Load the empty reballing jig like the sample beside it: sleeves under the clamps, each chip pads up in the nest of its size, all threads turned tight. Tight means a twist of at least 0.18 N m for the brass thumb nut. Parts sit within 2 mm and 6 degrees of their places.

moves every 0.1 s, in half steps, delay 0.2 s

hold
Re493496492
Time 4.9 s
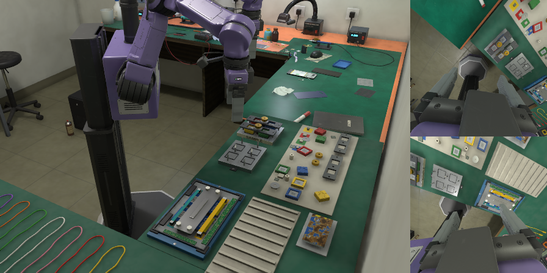C532 R521620478500600500509500400094e468557542 L541618592500600500509500400094e469562635

Re480488482
Re471482472
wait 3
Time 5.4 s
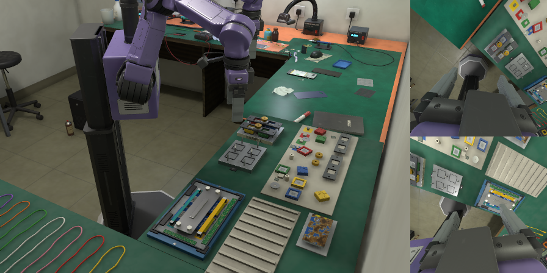C532 R521621478500600500509500400094e466556540 L541618592500600500509500400094e469562635

hold
hold
B505500507
B516500521
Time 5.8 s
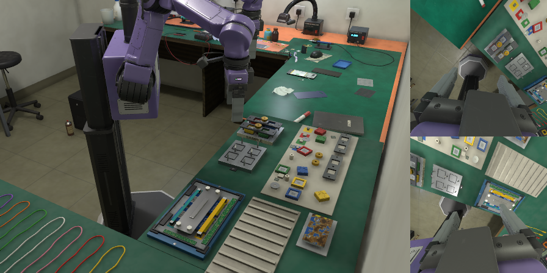C532 R521621478500600500509500400094e464555539 L541618592500600500509500400094e469562635

R503500503 B526501535
L509504507 B527501537
L509506507 B518500525
L496498501 B512500508
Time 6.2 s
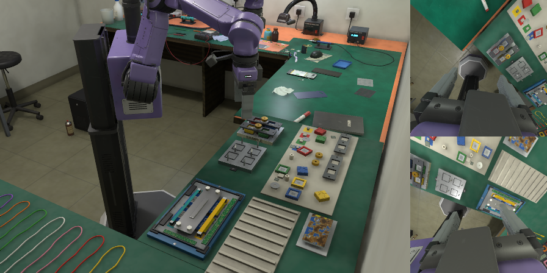C532 R531620483501600500514500401094e472555542 L545618598501600500514500401094e471561638

R484494491 B518500500
B533500498
B545500499
B547500500
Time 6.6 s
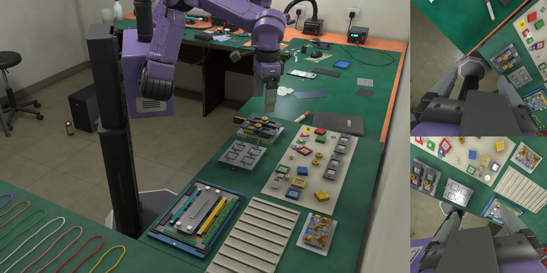C532 R543620490501600500519500402094e481555545 L551618605501600500519500402094e476561641

B538500501
B521500501
B506500498
B499500491
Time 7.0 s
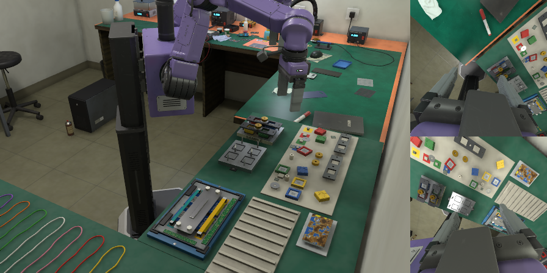C532 R564621494499600500519500402094e499555548 L572620609499600500519500402094e494562644

B499500482
L504502500 B500500472
R515508501 L519510499 B502500464
R508506499 B503500457
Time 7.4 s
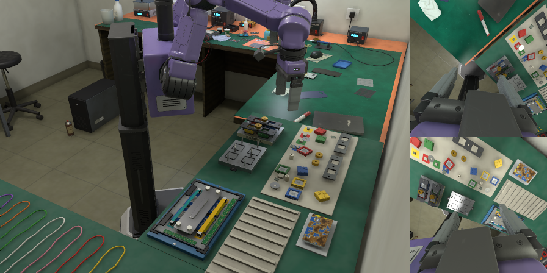C532 R558619490501600500516500401094e499555548 L569617606501600500516500401094e496561644

B504500450
B503500443
R495498498 L495498498 B503500436
B503500430
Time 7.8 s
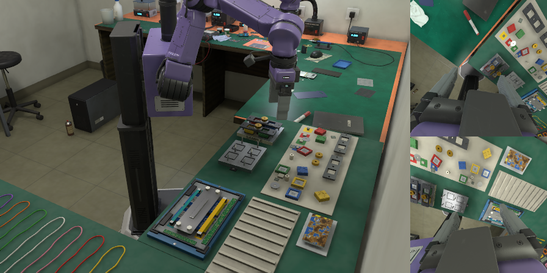C532 R549621479500600500505500400094e495555542 L574618592500600500505500400094e504562638

B504500425
B505500421
B505500418
B505500416
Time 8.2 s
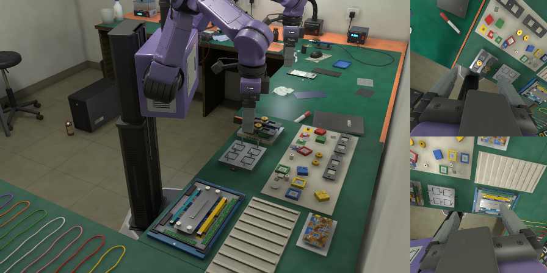C532 R527621462500600500485500401094e486555535 L573618568500600500485500401094e513562627

B505500414
L500500500 B505500412
R498500501 B505500412
B505500413
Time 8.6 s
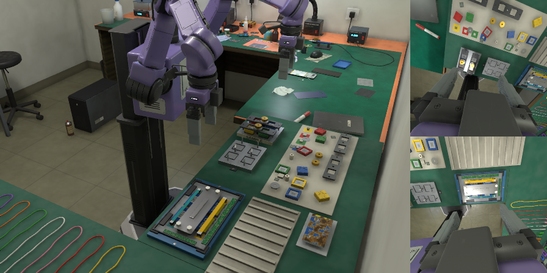C532 R496620447500600500462500408094e474555528 L566618539500600500462500408094e523562611

B505500415
B504500417
B504500421
B504500426
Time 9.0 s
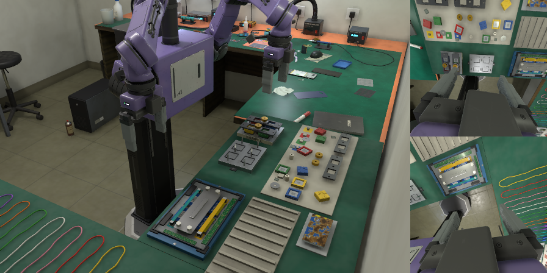C532 R461621441500600500440500420094e460555524 L552618512500600500440500420094e528562592

B504500431
B504500437
R503500501 B504500443
B503500450
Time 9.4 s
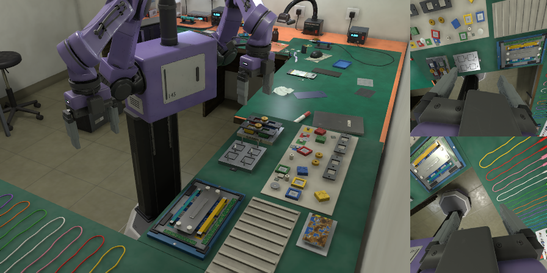C532 R430621443500600500424500435094e448555524 L535618492500600500424500435094e528562576

L503500501 B502500458
R502498499 B502500466
L503498503 B502500475
R504498499 B501500483
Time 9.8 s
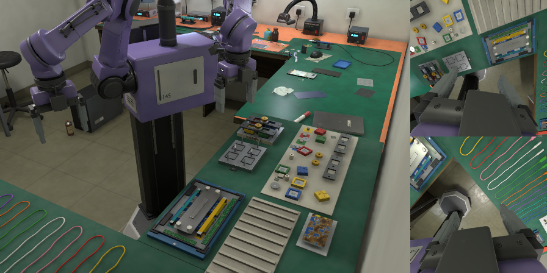C532 R410621447500600500415500447094e439555526 L521618481500600500415500447094e527562565

L504500500 B500500492
hold
hold
R503500501 L501500502
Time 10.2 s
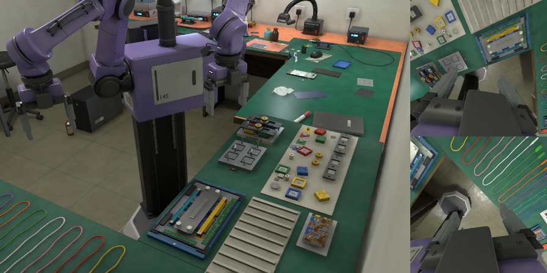C532 R403621450500600500413500452094e436555526 L515618477500600500413500451094e526562561

hold
hold
hold
hold
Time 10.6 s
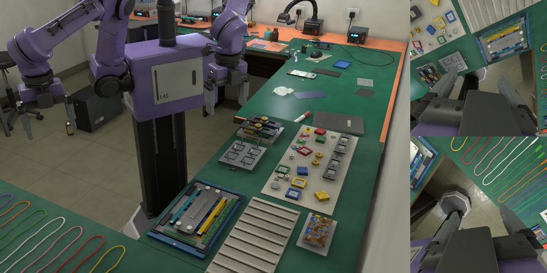C532 R403621450500600500413500451094e436555526 L516618478500600500413500451094e526561561

L503502501
L508506505503504501500
L519514512505508502500e530502500
L531524521508516505500e551506500
L545536530512524508500e575512502
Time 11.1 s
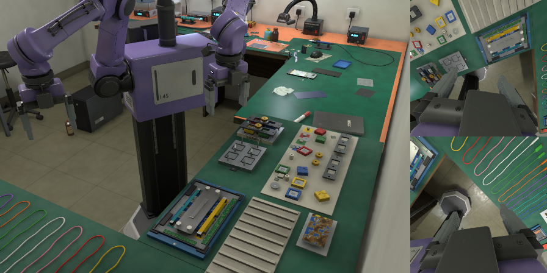C532 R403621450500600500413500451094e436555526 L516619478500600500412500452094e526561561

L557546539515532512500e593520504
L569556547516538513500e612528508
L578564555516544513500e628540512
L582570561512548515500e640554521
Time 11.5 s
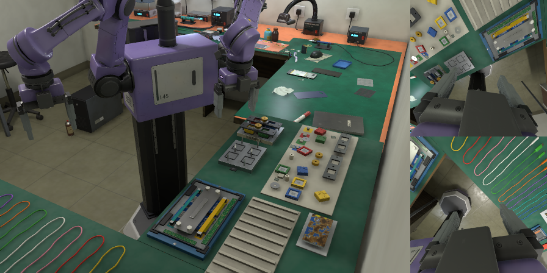C532 R403621450500600500413500451094e436555526 L523624483496600507407499464094e536563562

L588574566508552516500e646568531
L593576568504556516500e644582543
L598576568497556514500e640594555
L601576567492554512500e629602567
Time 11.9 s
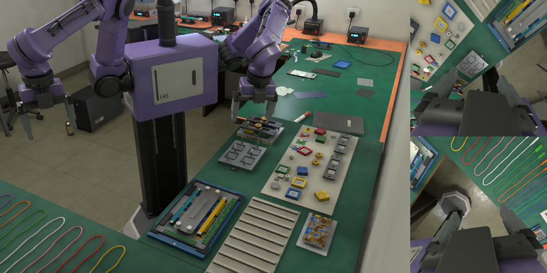C532 R403621450500600500413500451094e436555526 L536635492490598515401492490094e557570564

L601574567488548507500e616608579
L603570566484544504500e599608589
L601564565482538498500e582604595
L598556562481532494500e564596598
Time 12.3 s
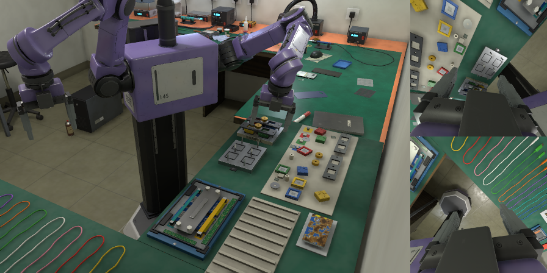C532 R404621450500600500413500451094e436555526 L552648503489598514403486519094e579586574

L590548560484526491500e547586593
L583542557485520488500e533574588
L572534550489514487500e521560575
L558526542491510488500e513546564
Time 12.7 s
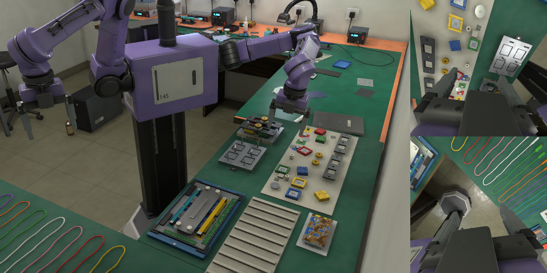C532 R404620450500600500413500451094e436555526 L568657513493600506408491538094e591602589

L543518531494506489500
L527510520495504493500
L512504510
hold
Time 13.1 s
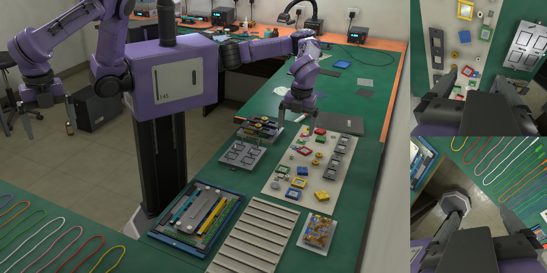C532 R404620450500600500413500451094e436555526 L577661519499600501410499543094e593610601

hold
hold
L497524497
L495548491500502500500
L491578488502504499500
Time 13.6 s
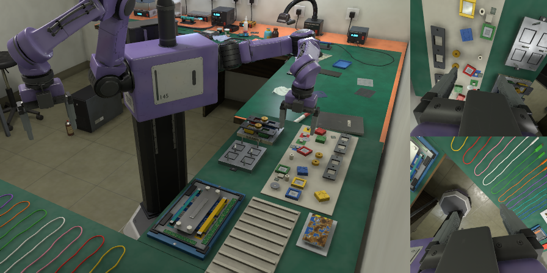C532 R404621450500600500413500451094e436555526 L578661520500600500410500544094e594611603

L490592484502504499460
L491588486500504500460
L491574488500502500460e503524486
L493546494498502501464e502520493
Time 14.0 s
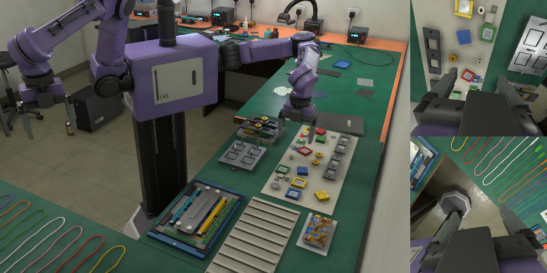C532 R404620450500600500413500451094e436555526 L577671519500600500411500545092e594613600

L497524497
hold
L499502498500500500500
hold
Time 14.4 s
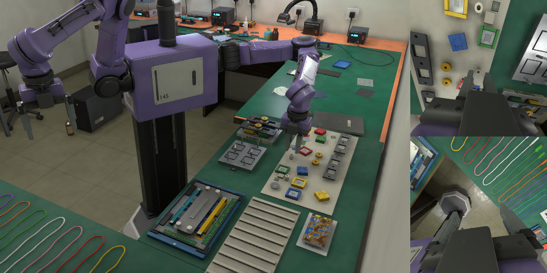C532 R404621450500600500413500451094e436555526 L576680517500600500411500546025e594616598

hold
hold
hold
L500514500
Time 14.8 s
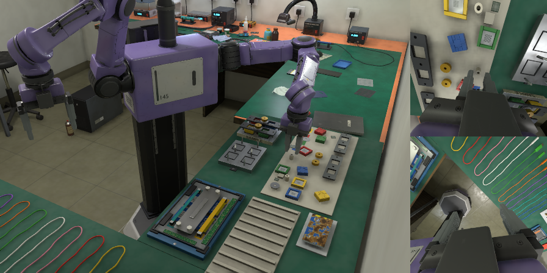C532 R404621450500600500413500451094e436555526 L576681517500600500411500546025e594616598

L500528500
L500538500
L501534502
L501526502
hold
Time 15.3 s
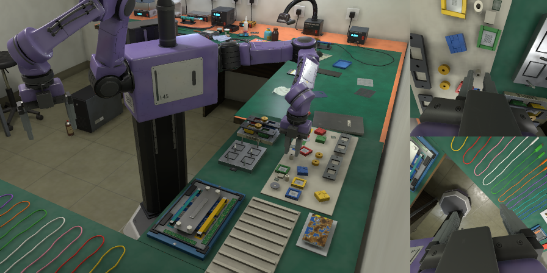C532 R404621450500600500413500451094e436555526 L576684517500600501411500546025e594617598

L500508500
hold
hold
L498500501500500500484
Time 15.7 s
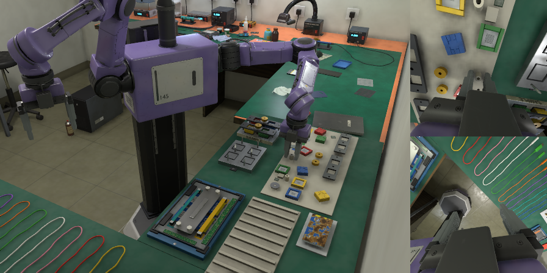C532 R404620450500600500413500451094e436555526 L576687517500600500411500546025e594618598

hold
hold
hold
hold
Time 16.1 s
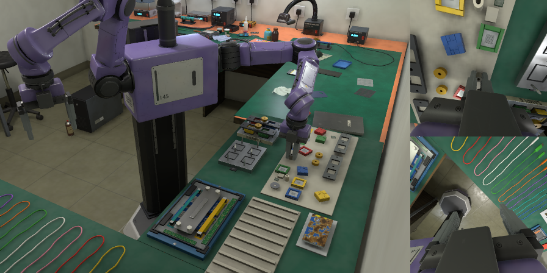C532 R404621450500600500413500451094e436555526 L576687517500600500411500546013e594618597

hold
L486478503
L468458505
L433444510
L405444514e498478490
L381452518e497480475
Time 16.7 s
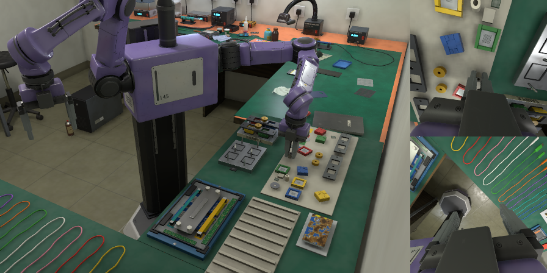C532 R404621450500600500413500451094e436555526 L574685518500600500411500546013e594617598

L371460520
L366466519
L365470520
L367476521
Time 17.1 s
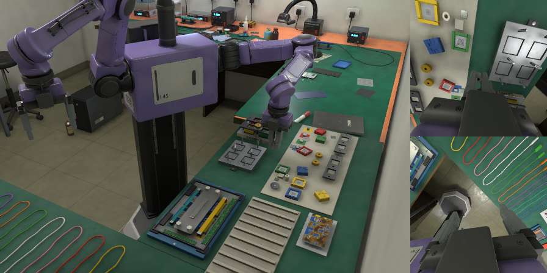C532 R404620450500600500413500451094e436555526 L557677520501600500411500546013e594614595

L373482521
L396498517e482480439
L422512514
L454516508
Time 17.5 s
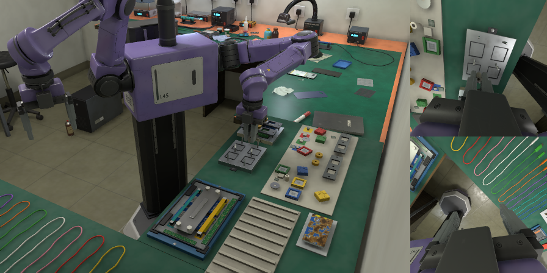C532 R404621450500600500413500451094e436555526 L536672523501600500411501546013e591607585

L478510504
hold
hold
hold
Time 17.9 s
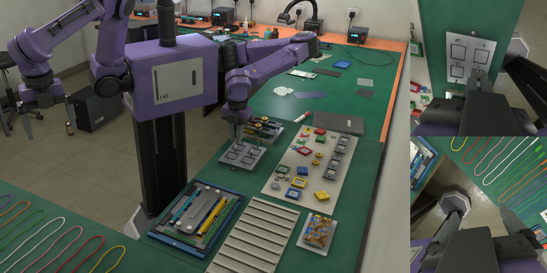C532 R404621450500600500413500451094e436555526 L527674525500600501411500546013e589606578

hold
L499506498
L499512496
L499522496
L499530498
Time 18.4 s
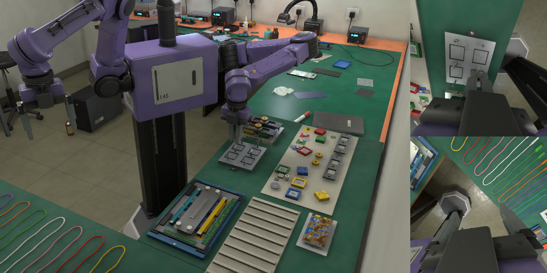C532 R404621450500600500413500451094e436555526 L526675525500600500411500546013e589607578

L500540500498500501500
L500548500
L501550502
L498538501
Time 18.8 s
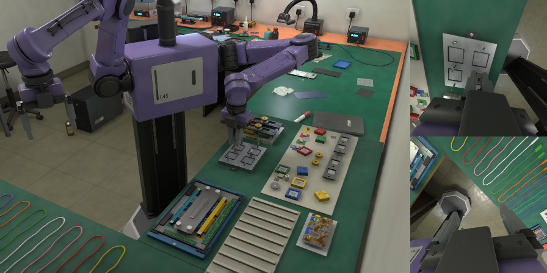C532 R403620450500600500413500451094e436555526 L526679524501600500411501546014e589608577

L498524501500500500507
L498510501500500500506
hold
hold
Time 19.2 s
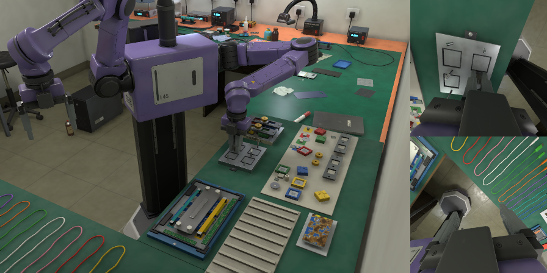C532 R404621450500600500413500451094e436555526 L526685524500600500411500546013e590611576

hold
hold
L498500501502500499510
L498500501502500499508
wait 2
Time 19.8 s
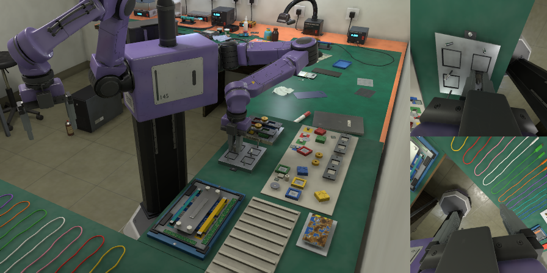C532 R404620450500600500413500451094e436555526 L526685524500600500411500546022e590611576

L502484499e501502504
L502458499
L517440487498516501500
L542442463500544500500
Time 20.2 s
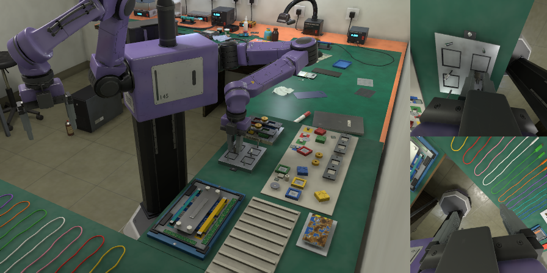C532 R404621450500600500413500451094e436555526 L526684524500600500411500546020e589611576

L567458439500572500500
L584480422500592500500e505528502
L592498415500600500500e504540494
L596508413500604500500e501544487
